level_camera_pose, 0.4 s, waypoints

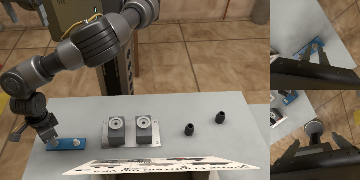R -372 362 668, 0 100 0, -96 0 28, 110. L -325 678 395, 1 100 0, -62 0 79, 25. Base. Camera 1581, -3 73 68, 100 4 0
R407590417500600500404500528110 L419669349501600500438500579025 B500500500

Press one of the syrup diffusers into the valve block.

L419672349501600500438500579025
